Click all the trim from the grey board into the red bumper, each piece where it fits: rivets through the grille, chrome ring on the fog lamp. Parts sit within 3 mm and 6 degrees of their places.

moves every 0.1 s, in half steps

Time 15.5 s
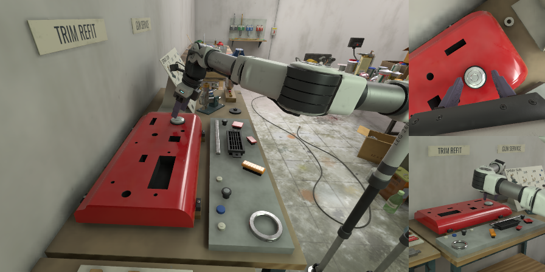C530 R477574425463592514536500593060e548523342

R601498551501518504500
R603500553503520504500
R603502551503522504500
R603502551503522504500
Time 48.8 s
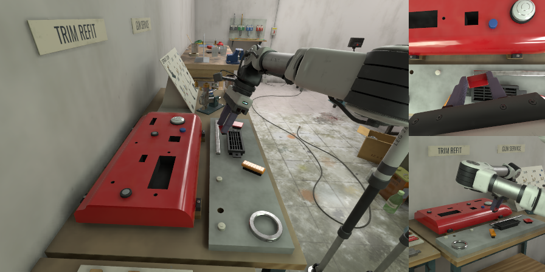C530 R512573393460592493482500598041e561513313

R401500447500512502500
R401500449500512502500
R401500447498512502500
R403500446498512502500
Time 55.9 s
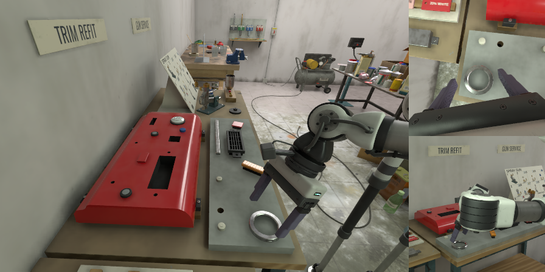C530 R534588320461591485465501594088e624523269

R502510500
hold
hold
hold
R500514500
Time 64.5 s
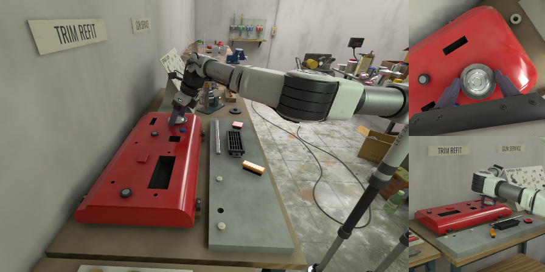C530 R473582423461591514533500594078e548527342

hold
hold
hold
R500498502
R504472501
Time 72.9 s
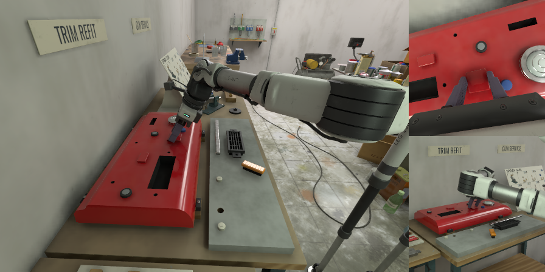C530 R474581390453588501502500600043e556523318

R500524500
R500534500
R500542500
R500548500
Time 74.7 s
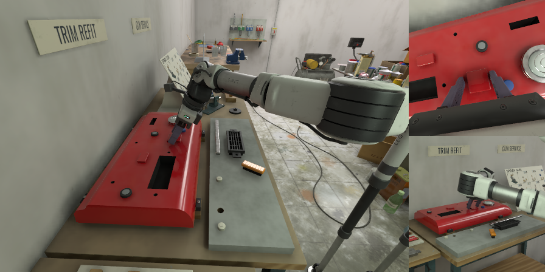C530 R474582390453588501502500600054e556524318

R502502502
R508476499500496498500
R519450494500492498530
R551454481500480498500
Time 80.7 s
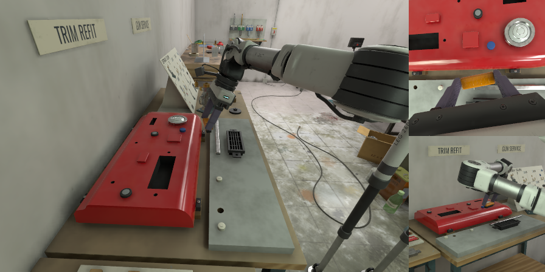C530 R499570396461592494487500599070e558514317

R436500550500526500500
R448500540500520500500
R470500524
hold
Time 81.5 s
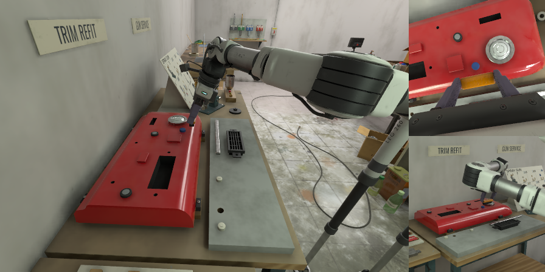C530 R488570405460592500502501600070e554517326

B523493500
B538489500
B548487500
R498504500 B550487500
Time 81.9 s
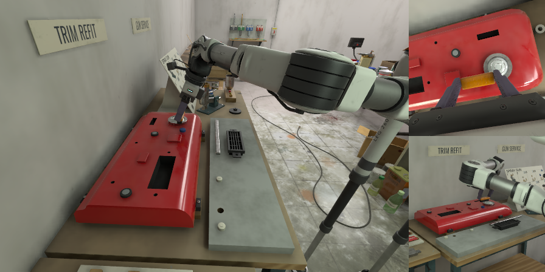C530 R474570410460592500502501600070e541516331

B543488500
B530491500
B514496500
hold
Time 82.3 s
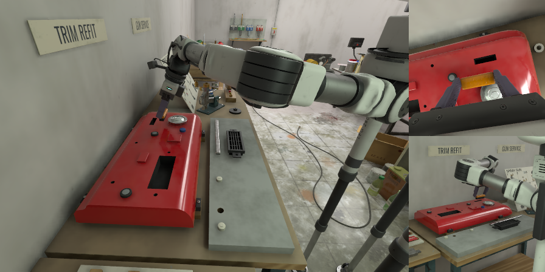C530 R460571415461592500502501600070e527517336

hold
hold
hold
hold
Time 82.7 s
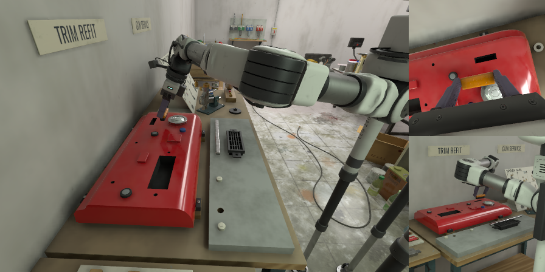C530 R461570415460592500502501600070e528517335

hold
R482500513
R462502527
R453510535
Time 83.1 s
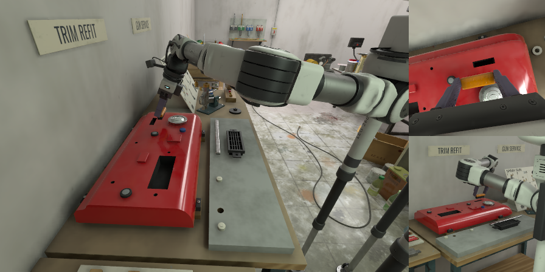C530 R458570417461592500502501600070e526517339

R457518530
R473524519
R487524508
R496516503
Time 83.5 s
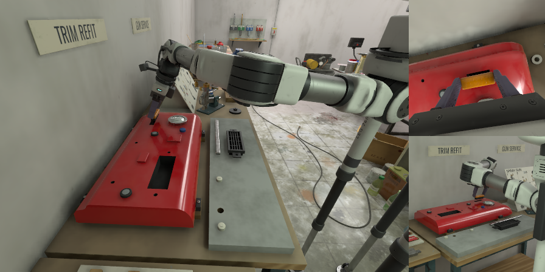C530 R451575422461592500502501600070e523520346

R498508502
hold
hold
hold
R494502499
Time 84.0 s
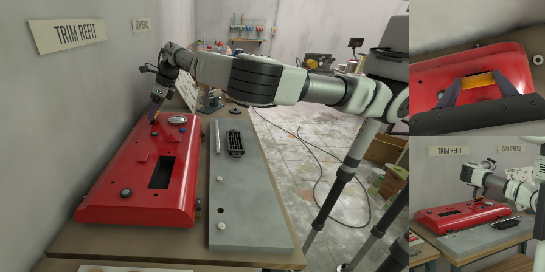C530 R451576422461592500502501600070e523521346

R490506500
R492508501
R496508501
R498508498
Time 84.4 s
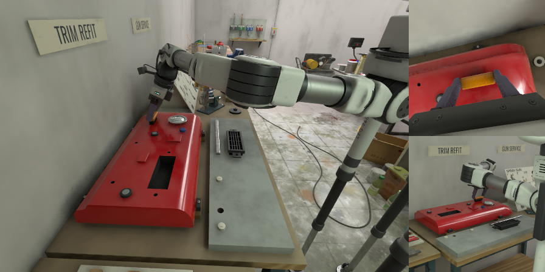C530 R450577422461592500502500600070e523522347

R500510498
R500512500
R500510500
R500506500
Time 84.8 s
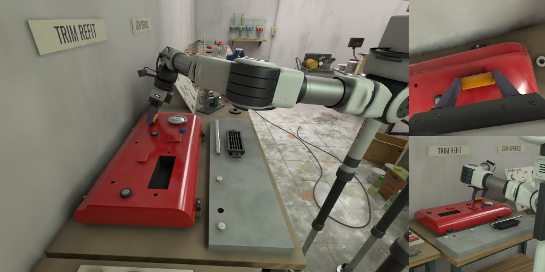C530 R449579422461592500502501600070e523523347

hold
hold
hold
R500508500
R500518500
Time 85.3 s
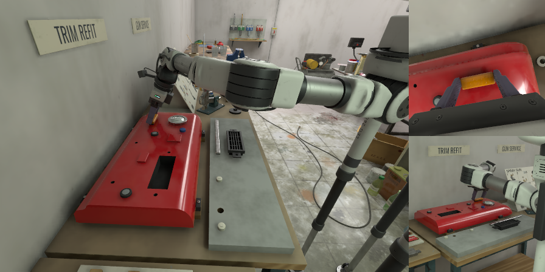C530 R449580422461592500502501600070e523523347

R500526500
R502534500
R502540500
R502546500
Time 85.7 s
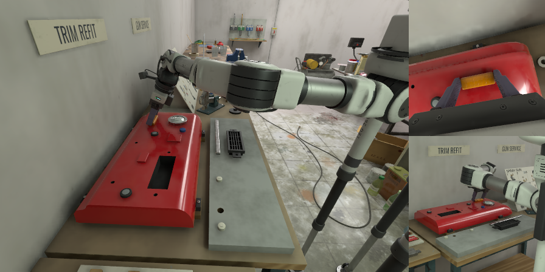C530 R449581422459591501502500600070e522524347

R502548500
hold
hold
R502522500
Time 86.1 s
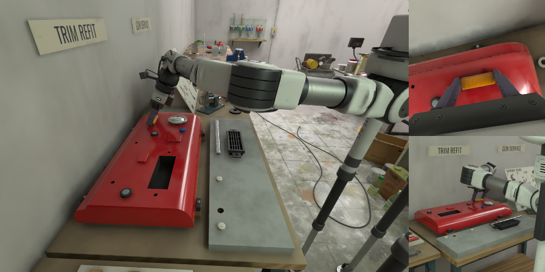C530 R449581422458591501502500600070e523524346

R502500500
R502494500
hold
R502494500499500496500
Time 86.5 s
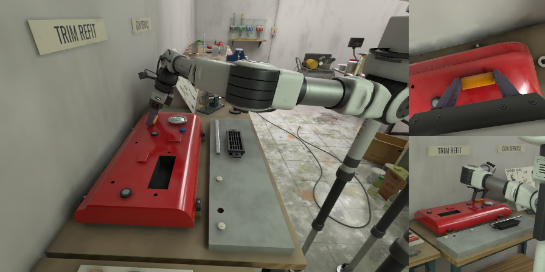C530 R449581422460591500502500600070e523524346

hold
hold
R502500500
R502504500500500498511
R502506500
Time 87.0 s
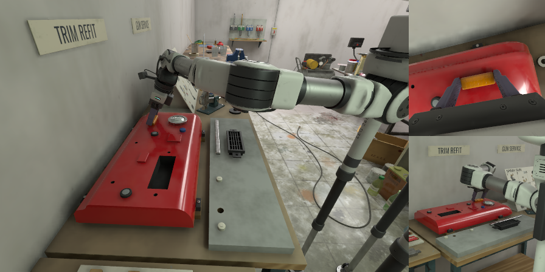C530 R449581422460592501502500600070e523524347

hold
hold
hold
hold
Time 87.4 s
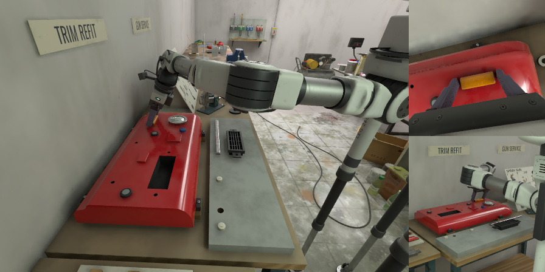C530 R449582422461592500502500600081e523524347

R500498500
R504472499500504500500
R514448498500510498491
R543456490499520494500
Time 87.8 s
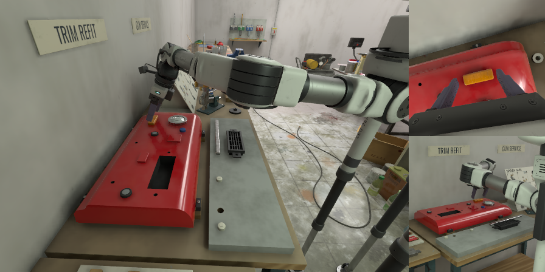C530 R452575421462592502507500600081e523521346

R571482485499530492500
R578498482498534490500
R574500483498536490500
R569500486498536490500
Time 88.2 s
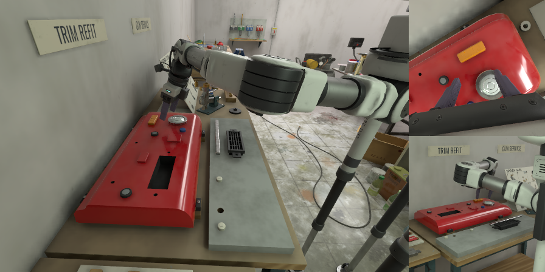C530 R468574418469594510532501595072e527520334

R567500486498536490500
R565500486496536491500
R561502487494536491500
R559500489494534491500
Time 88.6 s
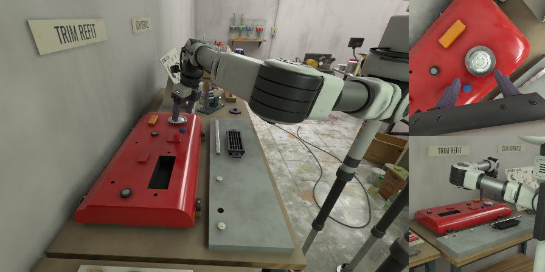C530 R481574415478596514555501583072e531520326

R559500487494534491500
R557502488494536491500
R557500488495536493500
R557500488495534493500
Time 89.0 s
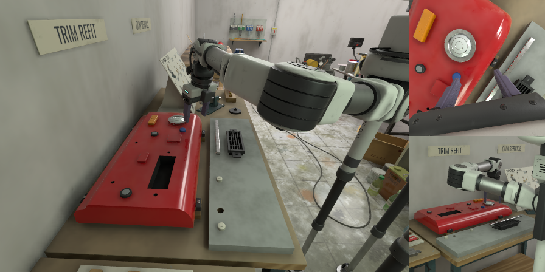C530 R493574413486598515575501566072e533520321

R557500488493534493500
R557500488493536493500
R559500487493536493500
R559500487493534495500
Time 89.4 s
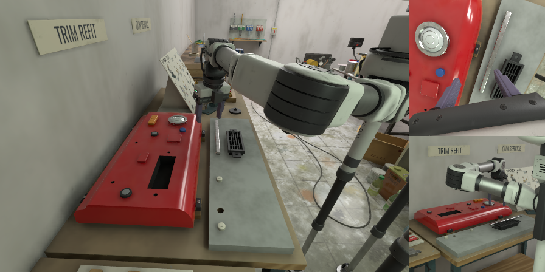C530 R505574410494599512589500545072e536520318

R561500487491534496500
R563502487491536496500e505502493
R565504486491536497500e505504493
R566512484491536497500
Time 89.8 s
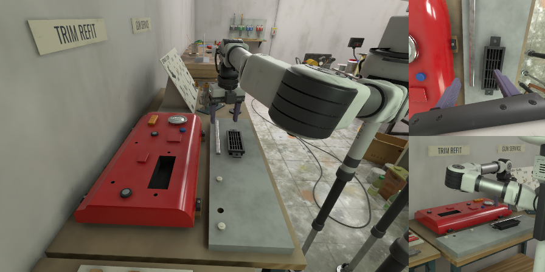C530 R519574408498600506598501520072e537520316

R567524486491534497500
R553540488491530497500
R535548492494526499500
R518544497496518499500
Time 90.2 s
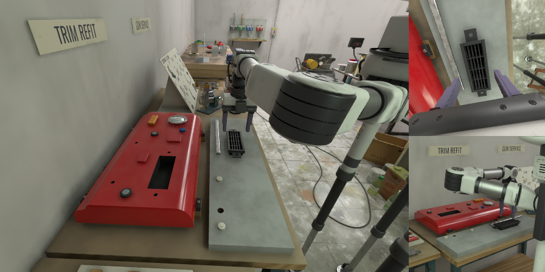C530 R529583405500600501600500499072e537522315

R508532499498510498500
R502520500498504500500
R500510500
R500502500500500500500
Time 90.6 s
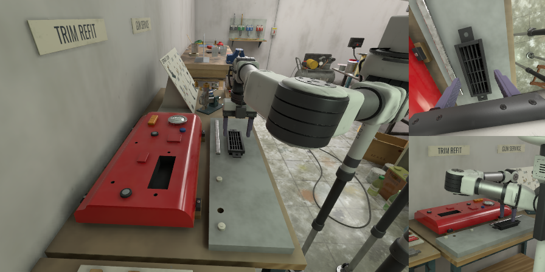C530 R529587405500600500600500496072e536524316

R500500500
hold
hold
R498514502
R497528505500500502500
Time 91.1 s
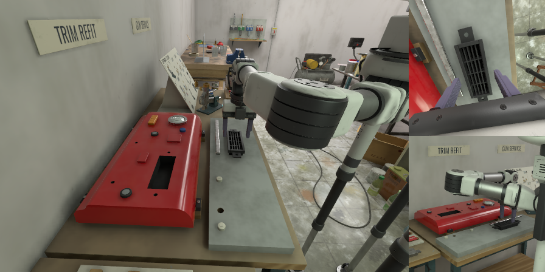C530 R529589406500600500600500496072e536525316

R497532505
R498526502
R500518500
R500510500
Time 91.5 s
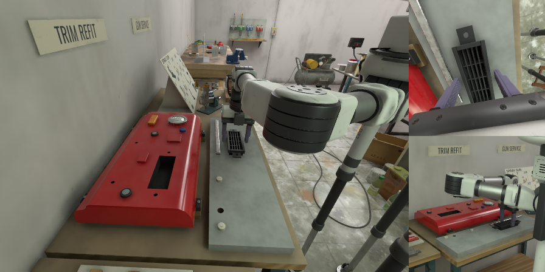C530 R528593406499600500600501496072e535527317

hold
hold
R500500500500502500460
R500500500500502500460
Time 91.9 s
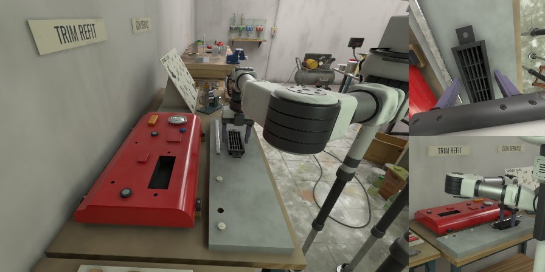C530 R528594406499600500600501495072e535528317

R500500500500500500460
hold
R500500500500500500460
R500500500500500500490
R500500500500500500490
R500500500500500500490
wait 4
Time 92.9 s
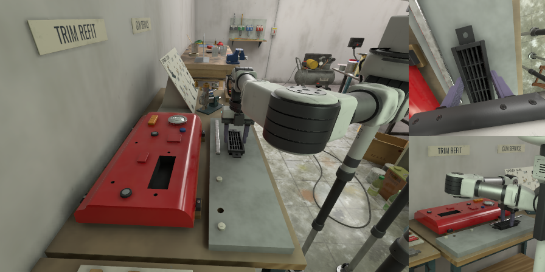C530 R528594406499600500600501495057e535528317

R498474498
R495444495
R482422479
R465416462e527470471
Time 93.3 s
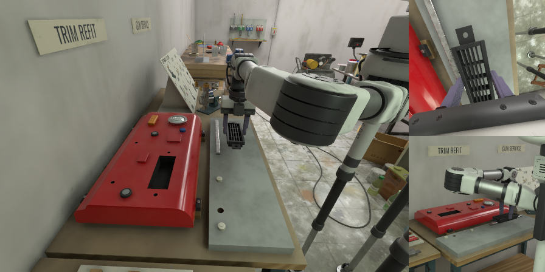C530 R526581403499600500600501495057e537523315

R445430443500498500500
R432454429
R425478420
R422492416
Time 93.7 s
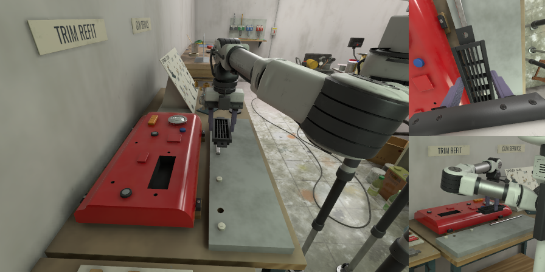C530 R512573388499600500600501496057e545520306

R422498416500498500500
R422500416
R422500416
R422500416
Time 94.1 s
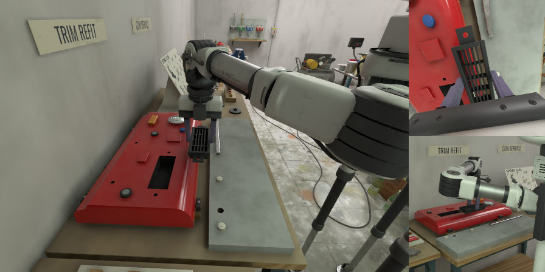C530 R495573370500600500600500497057e551523300

R422500416
R424502418500498500500
R435504430
R450506448
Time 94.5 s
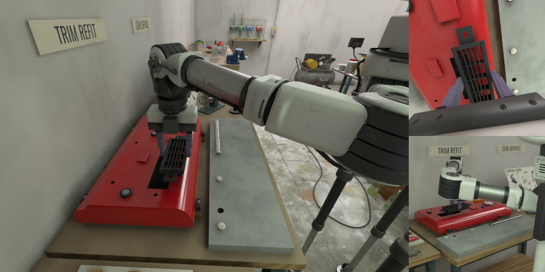C530 R481573353501600501600499498057e552524299

R468512469498500502500
R483518483
R493516493
R498508498
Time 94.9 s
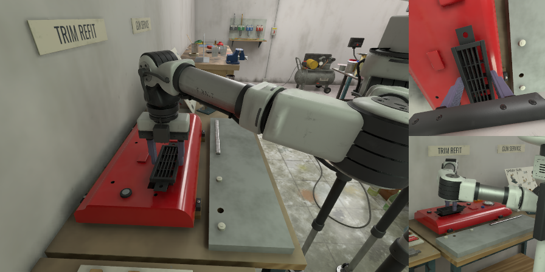C530 R477576350500600500600500498057e552525299

hold
hold
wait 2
R490500500
R478500500
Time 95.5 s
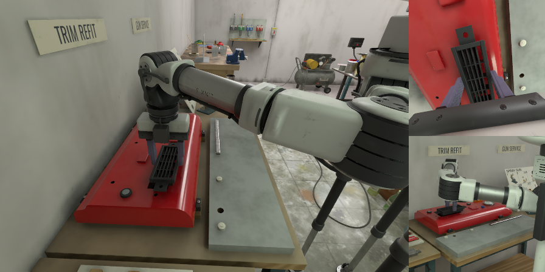C530 R477576350500600500600500498057e551526299

R480504502
R488506502
R496508501
R498508498
